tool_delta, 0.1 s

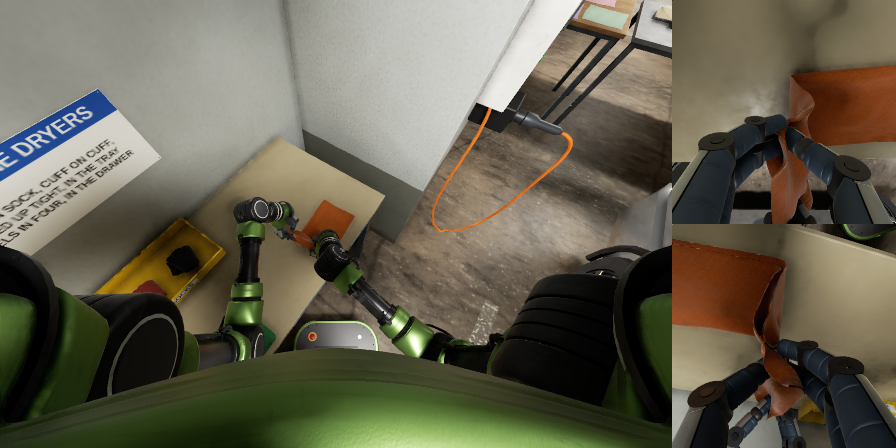R -71 813 320, -37 90 23, -29 13 -95, 0, tips 0 -10 144, 12 2 146, -12 1 147. L -167 810 379, 9 99 -5, 66 -2 75, 0, tips 0 5 145, 12 -6 147, -12 -6 145. Base. Head 0 63. Camera 1784, 0 89 45, 100 0 0

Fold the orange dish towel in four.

R499503499500500499500t500521489i500484491m500480489 L500496499500500500500t500477486i500519490m500516492 B521487500 E500500
